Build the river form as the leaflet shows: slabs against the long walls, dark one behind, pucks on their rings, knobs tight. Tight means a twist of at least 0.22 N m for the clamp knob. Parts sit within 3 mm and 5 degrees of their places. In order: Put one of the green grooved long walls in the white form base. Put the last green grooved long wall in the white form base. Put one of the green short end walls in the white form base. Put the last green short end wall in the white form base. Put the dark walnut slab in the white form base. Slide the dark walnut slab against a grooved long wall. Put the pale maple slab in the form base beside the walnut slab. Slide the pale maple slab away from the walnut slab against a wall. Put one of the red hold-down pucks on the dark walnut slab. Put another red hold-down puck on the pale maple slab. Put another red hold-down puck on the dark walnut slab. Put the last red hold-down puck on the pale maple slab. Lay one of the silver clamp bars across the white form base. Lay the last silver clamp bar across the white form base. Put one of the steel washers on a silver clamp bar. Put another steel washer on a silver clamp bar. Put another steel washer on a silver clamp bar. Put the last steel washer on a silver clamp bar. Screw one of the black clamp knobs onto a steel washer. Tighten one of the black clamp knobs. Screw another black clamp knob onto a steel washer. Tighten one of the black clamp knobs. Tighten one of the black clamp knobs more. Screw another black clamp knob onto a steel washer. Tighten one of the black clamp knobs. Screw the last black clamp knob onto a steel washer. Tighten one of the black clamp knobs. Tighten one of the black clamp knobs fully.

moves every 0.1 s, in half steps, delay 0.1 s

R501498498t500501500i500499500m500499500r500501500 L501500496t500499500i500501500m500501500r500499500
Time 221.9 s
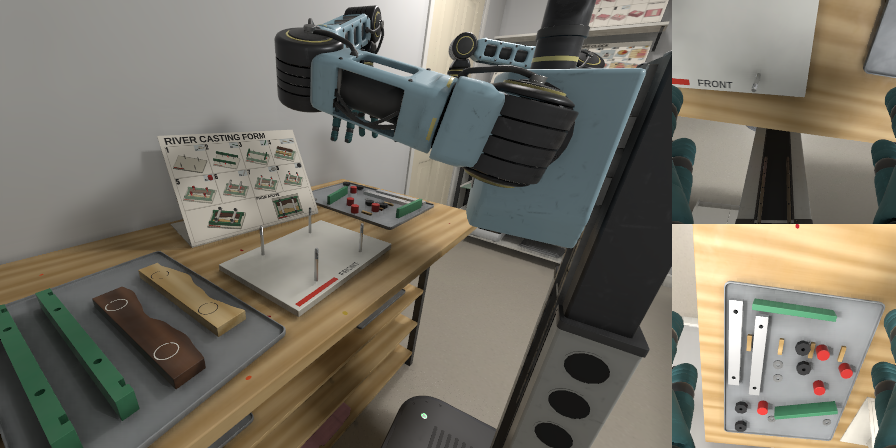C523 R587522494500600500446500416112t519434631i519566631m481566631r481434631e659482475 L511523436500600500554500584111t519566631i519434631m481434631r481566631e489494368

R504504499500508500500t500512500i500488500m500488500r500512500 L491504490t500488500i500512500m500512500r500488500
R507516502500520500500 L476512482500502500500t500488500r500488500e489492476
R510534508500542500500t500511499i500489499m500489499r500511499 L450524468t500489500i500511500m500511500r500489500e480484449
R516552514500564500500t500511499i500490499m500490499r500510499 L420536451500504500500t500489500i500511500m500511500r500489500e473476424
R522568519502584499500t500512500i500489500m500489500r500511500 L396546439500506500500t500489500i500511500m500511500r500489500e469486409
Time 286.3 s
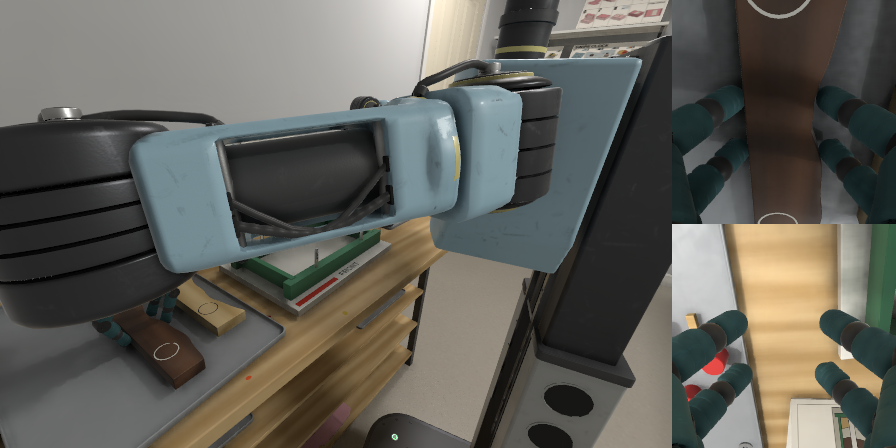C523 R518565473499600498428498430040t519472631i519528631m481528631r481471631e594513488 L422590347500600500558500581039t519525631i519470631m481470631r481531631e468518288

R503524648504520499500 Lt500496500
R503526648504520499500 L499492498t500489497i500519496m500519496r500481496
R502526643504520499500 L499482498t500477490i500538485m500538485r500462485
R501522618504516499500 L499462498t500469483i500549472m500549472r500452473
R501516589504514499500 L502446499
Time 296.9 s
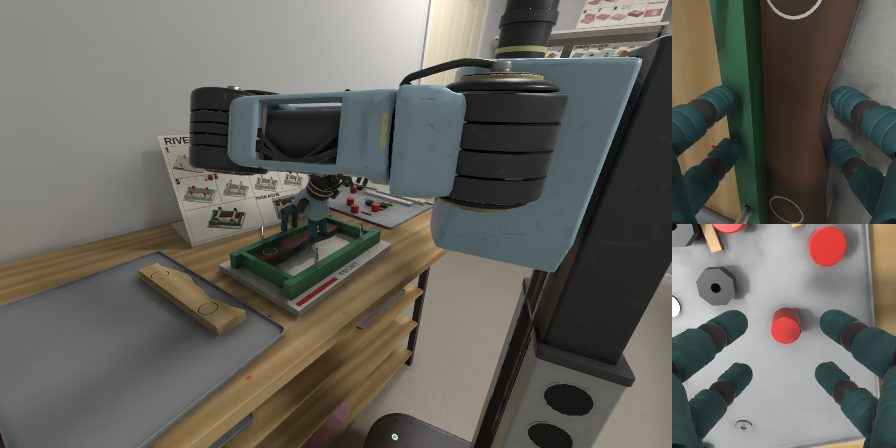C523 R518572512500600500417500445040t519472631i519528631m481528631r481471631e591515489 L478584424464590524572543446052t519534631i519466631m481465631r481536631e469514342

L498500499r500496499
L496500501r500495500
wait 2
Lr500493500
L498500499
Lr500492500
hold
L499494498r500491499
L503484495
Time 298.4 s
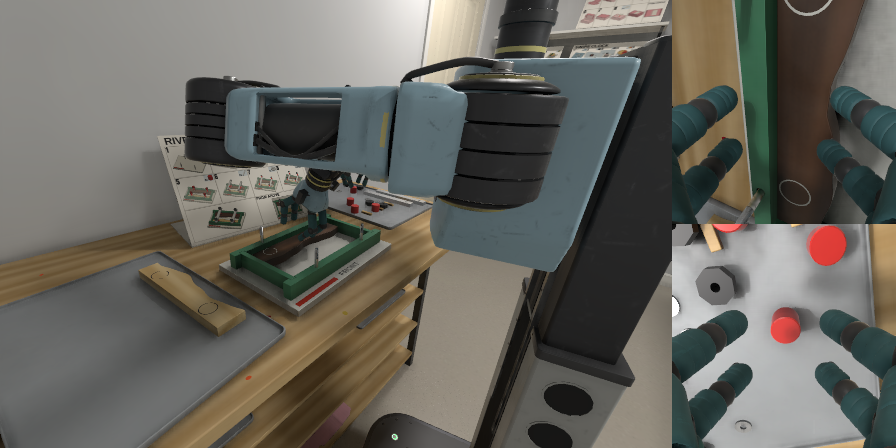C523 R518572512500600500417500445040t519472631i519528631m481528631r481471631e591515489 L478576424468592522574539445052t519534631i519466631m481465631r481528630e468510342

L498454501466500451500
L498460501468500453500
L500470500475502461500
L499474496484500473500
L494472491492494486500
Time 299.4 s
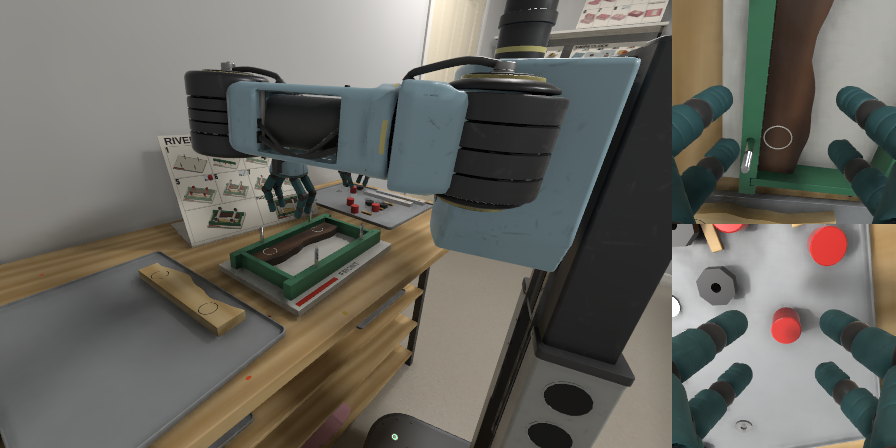C523 R518572512500600500417500445040t519472631i519528631m481528631r481471631e591515489 L469564417500600500592500460059t519538631i519462631m481463631r481537630e467508338

L383498405500408500500
L382500404498406501500
L382502404498406501500
L382510404498408501500
L385520405500410500500
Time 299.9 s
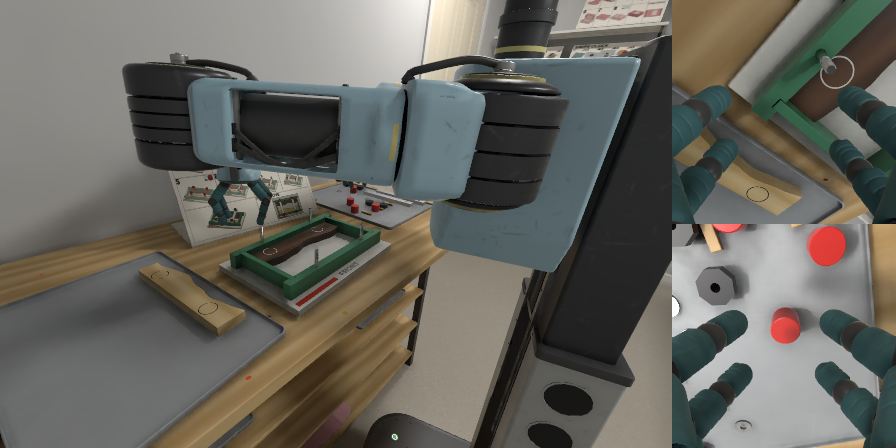C523 R518572512500600500417500445040t519472631i519528631m481528631r481471631e592515489 L446565399500600500598500522060t519538631i519462631m481462631r481538630e463509322

L387534406501412502500
L390548410499414502500
L403550419499424502500
L424544436498440501500
L449530456501460502500
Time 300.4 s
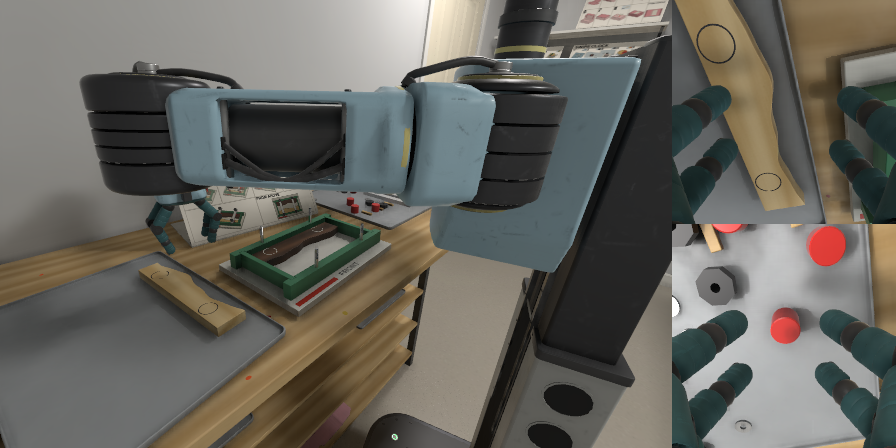C523 R518572512500600500417500445040t519472631i519528631m481528631r481471631e592515489 L424572382501600500569500572060t519538631i519462631m481462631r481538630e462512315

L473516476501478502500
L489506489
hold
hold
hold
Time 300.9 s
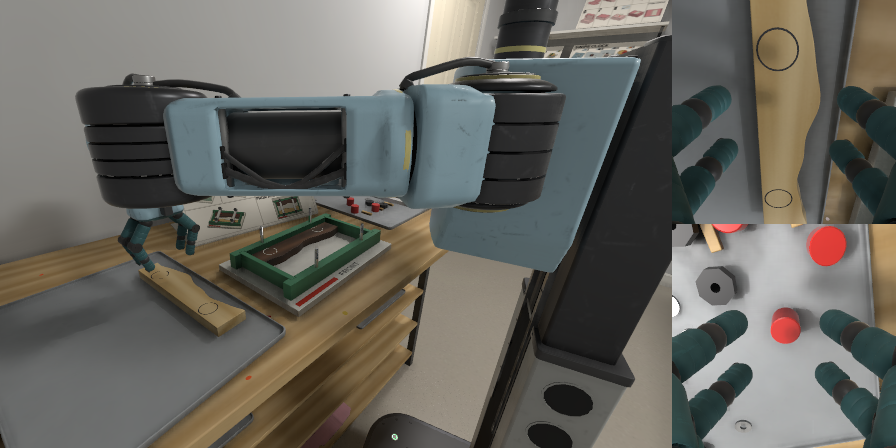C523 R518572512500600500417500445040t519472631i519528631m481528631r481471631e592515489 L419575378500600500559500581060t519538631i519462631m481462631r481538630e462513314

L514510490
L528522480
L547538466
L557550458
L559556457
L552556461499500498500
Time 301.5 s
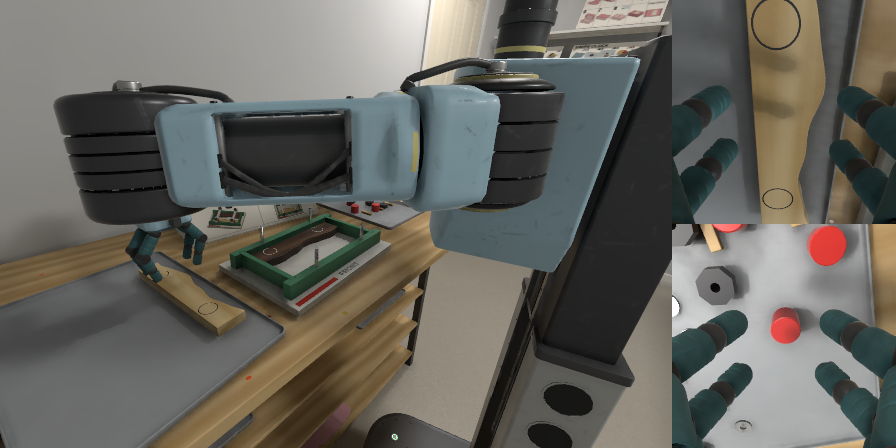C523 R518572512500600500417500445040t519472631i519528631m481528631r481471631e592515489 L426581373499600500559500581060t519538631i519462631m481462631r481538630e463516305

L536546474
L519536485t500495500i500505500m500505500r500495500
L509524494r500495500
L503514497t500495500i500505500m500505500r500495500
Lt500495500i500505500m500505500r500495500
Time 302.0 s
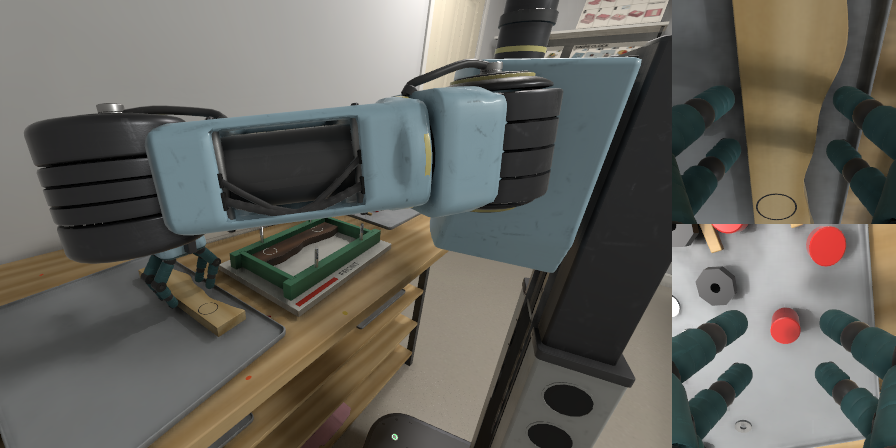C523 R518572512500600500417500445040t519472631i519528631m481528631r481471631e591515489 L431589369500600500559500581052t519534631i519466631m481466631r481534630e464519301

Lt500495500i500505500m500505500r500495500
Lt500495500i500505500m500505500
Lt500501500i500499500m500499500r500496500
Lt500501500i500499500m500499500r500496501
Lr500496501
Lr500496500
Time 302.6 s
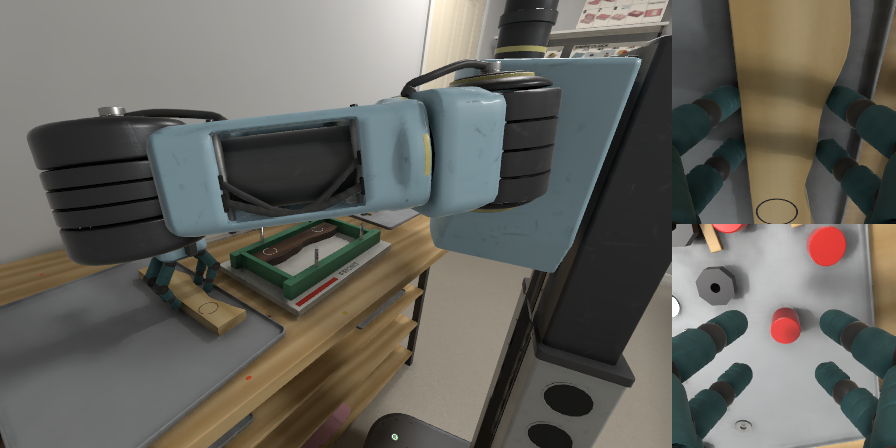C523 R518572512500600500417500445040t519472631i519528631m481528631r481471631e591515489 L431590369500600500559500581048t519532631i519468631m481468631r481527631e464519302

Lt500493498i500511498m500511498r500490497
L501492498t500479494i500531490m500531490r500471488
L501482498t500468487i500546477m500547477r500456475
L501462498t500467486i500549473m500549473r500454471
L501446498r500454471
L501440498t500469487
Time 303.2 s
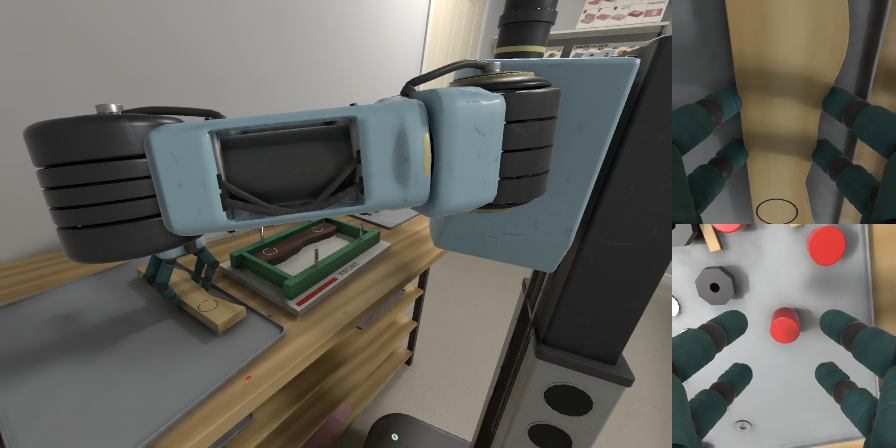C523 R518572512500600500417500445040t519472631i519528631m481528631r481471631e591515489 L431587369500600500559500581041t519528630i519470631m481471631r481524630e464517301

L501444498
L501460498
hold
hold
hold
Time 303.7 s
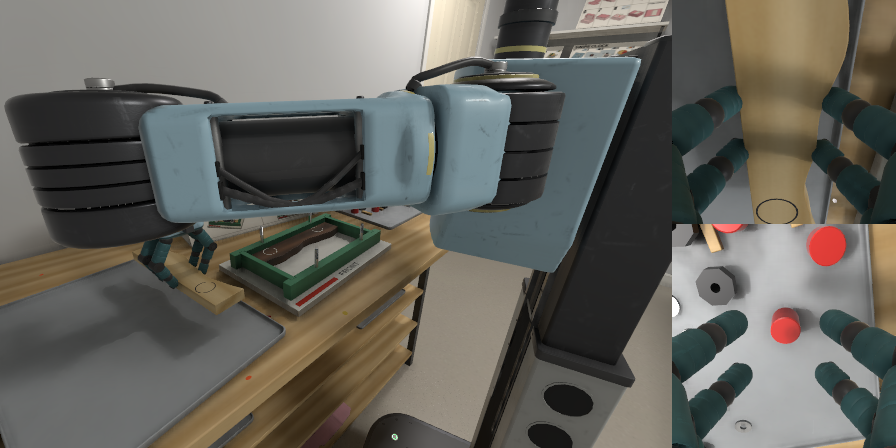C523 R518572512500600500417500445040t519472631i519528631m481528631r481471631e591515489 L431578369500600500559500581041t519528630i519470631m481471631r481524630e464515300

hold
L501482498
L501462498
L502432499
L507414502500496500500
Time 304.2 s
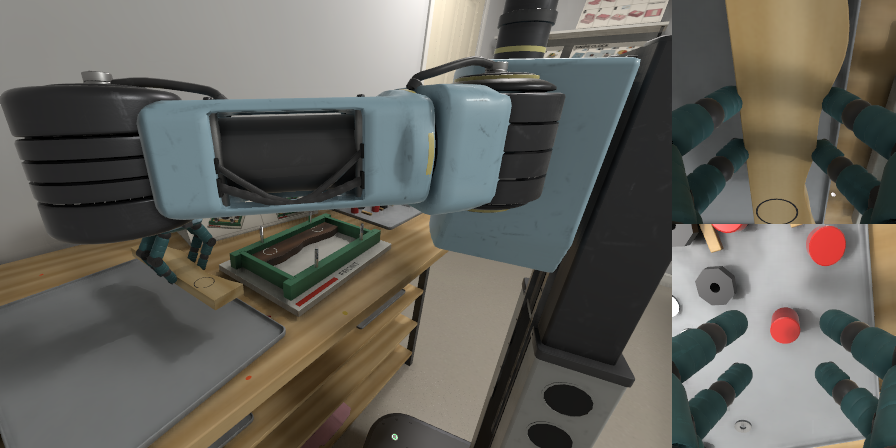C523 R518572512500600500417500445040t519472631i519528631m481528631r481471631e591515489 L431574369500600500559500581041t519528630i519470631m481471631r481524630e464513300

L522420513500486500500
L542442526500472500500
L566466544500454500500e496480524
L586484557499440498500
L599492566499430498500
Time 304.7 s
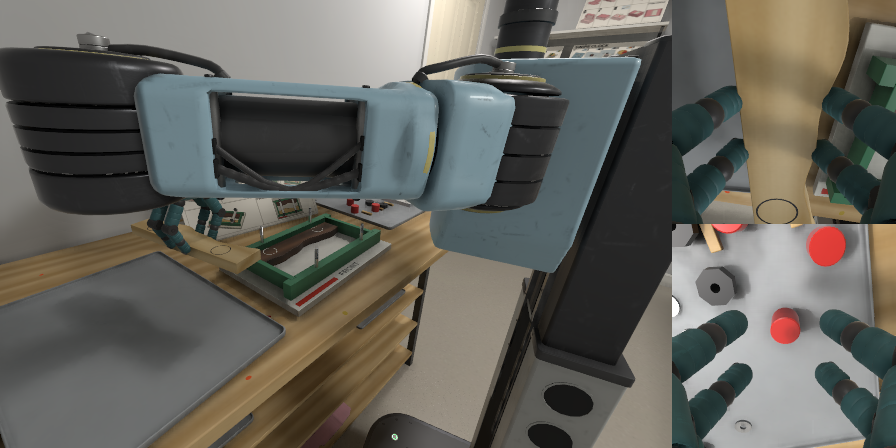C523 R518572512500600500417500445040t519472631i519528631m481528631r481471631e591515489 L439563375500600500540500591041t519528630i519470631m481471631r481524630e463508302

L606496571499426498500
L609498572499424498500
L609498572500424500500
L609498572502424499500
L609498572502424499500
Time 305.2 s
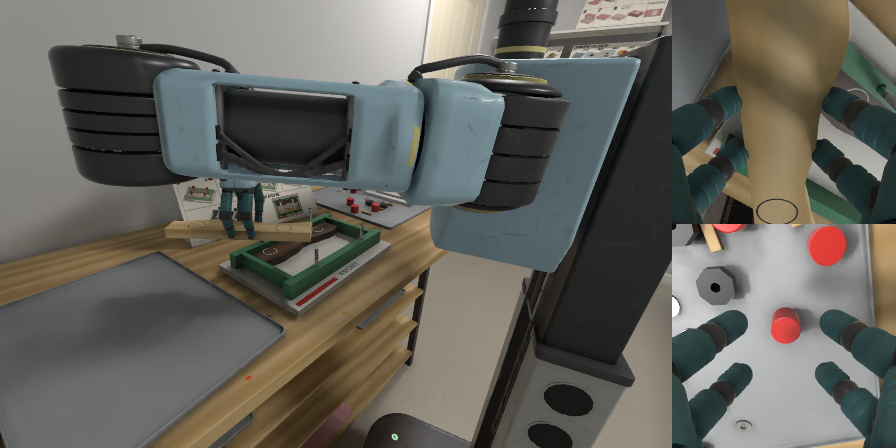C523 R518572512500600500417500445040t519472631i519528631m481528631r481471631e591515489 L460563390500600500490500600041t519528630i519470631m481471631r481524630e462507313

L609498572501424498500
L611498571501424498500
L609498572501424498500
L606500571499424498500
L596504563499432498500
